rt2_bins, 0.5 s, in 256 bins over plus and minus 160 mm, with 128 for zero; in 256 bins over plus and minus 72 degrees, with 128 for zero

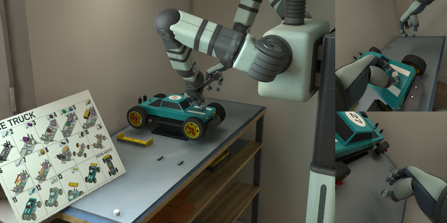R 432 -235 149, 0 0 -100, 100 -1 0, 23, tips 12 21 104, 20 57 105, 5 58 105, -9 34 55. L 391 -40 138, -25 -43 -87, -86 51 -1, 5, tips 13 -27 104, 13 -52 105, 5 -38 55, -8 -35 49. Base. Camera -383 1565 772, 47 -81 -35, -87 -49 -1

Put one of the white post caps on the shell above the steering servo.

0 128 128 128 128 128 128 179 128 128 128 128 128 128 128 128 128 128 128 128 128 128 124 128 129 128 255 128 128 128 128 128 128 128 128 128 128 128 128 128 128 128
